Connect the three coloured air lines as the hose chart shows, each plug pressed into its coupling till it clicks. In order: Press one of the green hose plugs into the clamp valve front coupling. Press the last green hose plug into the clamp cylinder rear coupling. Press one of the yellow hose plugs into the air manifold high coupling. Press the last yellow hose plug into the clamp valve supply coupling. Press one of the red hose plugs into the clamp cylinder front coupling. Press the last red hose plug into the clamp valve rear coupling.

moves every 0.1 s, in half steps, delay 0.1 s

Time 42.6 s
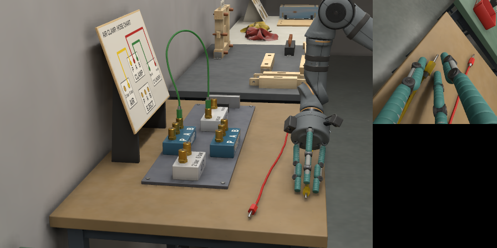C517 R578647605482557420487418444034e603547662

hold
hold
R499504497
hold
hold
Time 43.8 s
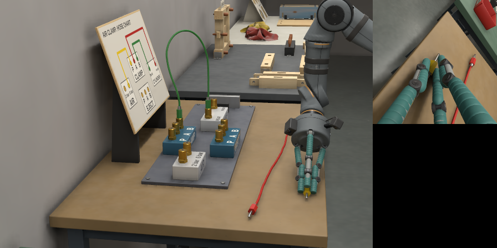C517 R578648606481557420487418444020e603548662

R497474501502500501500
R494442504504498504500
R490422506516494513500
R481418511529490523500
R468422515538486528500
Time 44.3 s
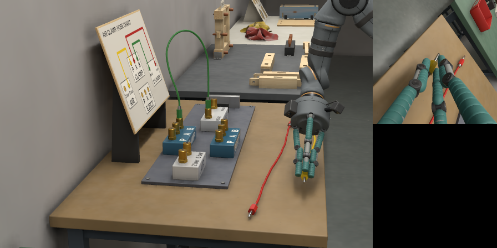C517 R575633607478565427497425434020e616532656

R456428521541482529500
R443436530543480530500
R434444534545480531500
R428454536547480528500
R426462537546480525500
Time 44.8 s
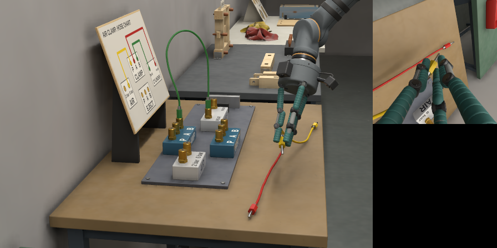C517 R561616615470583453528461413020e631522649

R421470541547478523500
R422476544547476523500
R420484545547476521500
R420490545549478518500
R419496547551478514500
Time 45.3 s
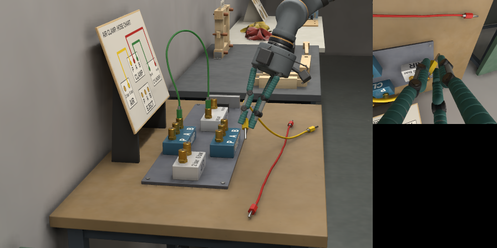C517 R539611626460590484551508415020e623524645

R420502547551476514500
R420508547552474512500
R422514548554476509500
R426520546550478507500
R432522542545480504500
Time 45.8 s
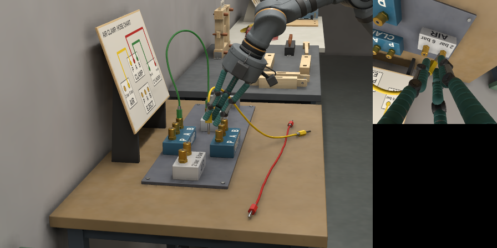C517 R517613639451586516566548442020e608533640

R443526538537486503500
R452526534526490502500e461542489
R474520521513494500500e479528494
hold
R504502502
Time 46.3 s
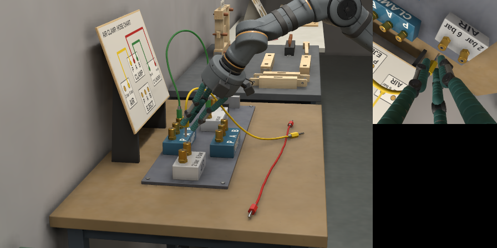C517 R506617645448581528569559458020e600541638

R504502502
hold
hold
R502502501
R502502501
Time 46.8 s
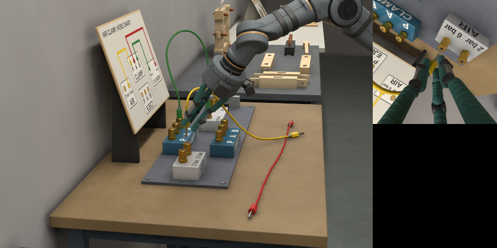C517 R507617646449581529569559458020e600541638

R502502501
hold
hold
hold
hold
R500510500
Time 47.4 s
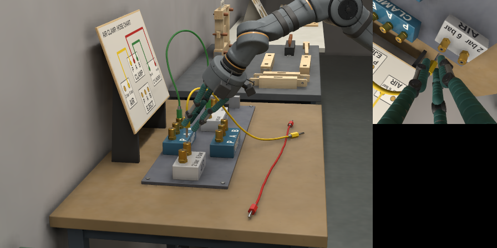C517 R507618646449581529569559458020e600541638

R502520501501500498500
R502522501
R500518500
R500516500
R500516500
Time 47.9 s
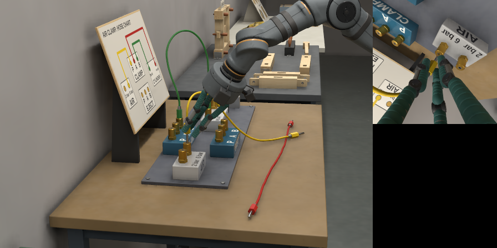C517 R507623646449581529569558458020e599543637

R503512499
hold
hold
R500520500
R502540501
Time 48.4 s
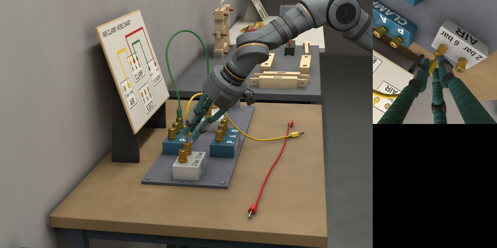C517 R507625646449581529569559458020e598544637

R500548500
R503552499
R503544499
R503530499
R503516499
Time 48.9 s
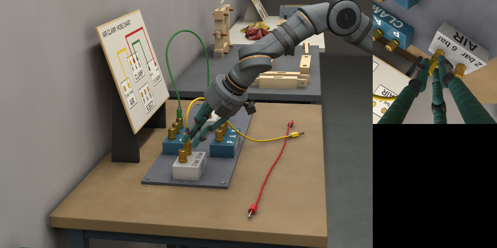C517 R507629646447579530568561459020e598547636

R503500499
R503498499
hold
R503498499
hold
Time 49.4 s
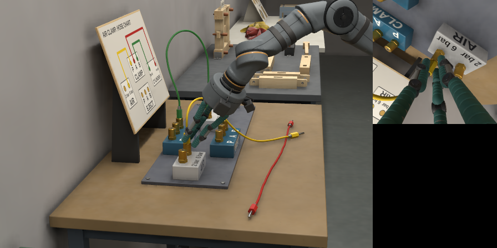C517 R507629646449581529570558458020e597546637

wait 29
R502500501
R502502501500502500516
hold
R502502501501500498500
hold
hold
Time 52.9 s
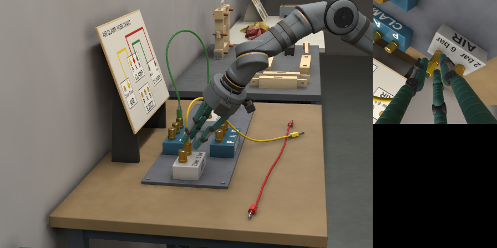C517 R507629646450581529570558458035e597546637

hold
R501494498
R516478495
R534460495
R555446503504498493500
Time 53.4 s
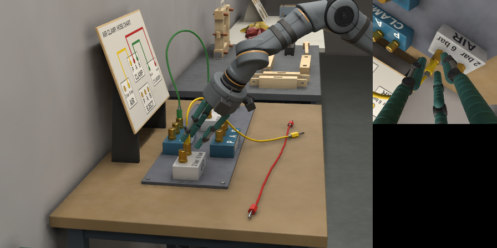C517 R509626645450581529570558458036e601542636

R570444517506494483500
R580454538511488470500
R584466555514482458500
R585478567513480451500
R582488572512480450500
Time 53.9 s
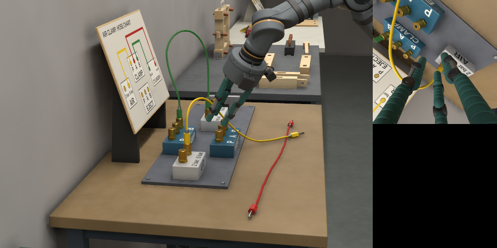C517 R529613654466589532586543472036e609530644

R581496576510478449500
R577502579508476448500
R573510581505478449500e473506540
R573516583504478448500e469510540
R571520582502478447500e462512544
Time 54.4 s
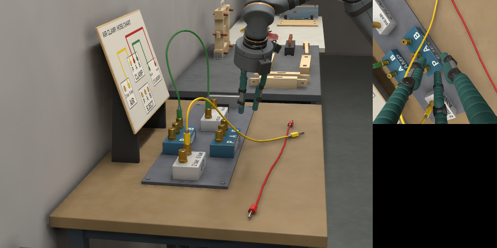C517 R550613675501594535600501494036e605529655

R567524585499478448500e458514548
R565530584495478448500e454520551
R563534580492478449500
R559540579491478451500
R556546575490480453500
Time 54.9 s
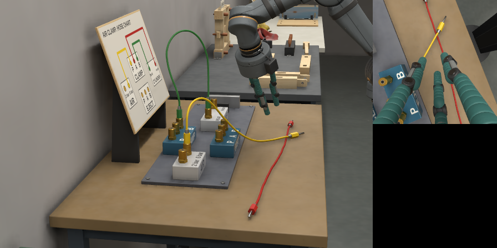C517 R568621697536587535588457517036e593534669

R552550566489482454500
R544552555488486461500
R533554541490490470500
R524550528494492481500
R514530512497496492500
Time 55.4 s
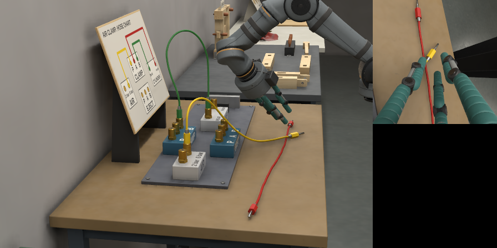C517 R579635712560572534564431533036e580546680

R505510503
hold
hold
hold
hold
R498498499
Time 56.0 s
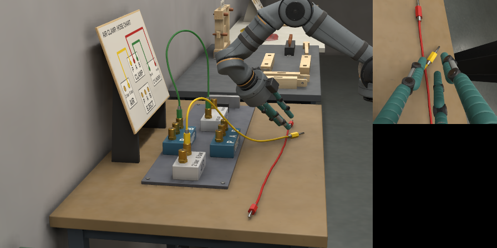C517 R581637713561571534563430534036e580547680

hold
R498498499
hold
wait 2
R524516505504498491500
R547532510508498484500
